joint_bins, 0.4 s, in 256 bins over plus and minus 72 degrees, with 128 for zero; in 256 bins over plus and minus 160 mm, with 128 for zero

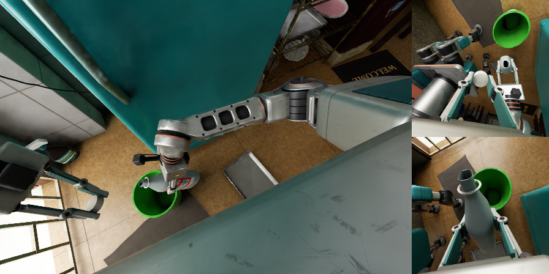R joints 88 14 -85 105 -149 90 -29, 432 70 440, -19 32 -93, 98 1 -19, 50. L joints 86 57 -49 131 -113 116 95, 413 203 659, -44 -37 -82, 85 -48 -23, 33. Torso joints 41. Camera 315 -22 1061, 33 -15 -93, -40 -92 0

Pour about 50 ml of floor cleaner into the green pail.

140 116 107 113 134 132 140 73 130 130 126 127 129 130 119 43 128
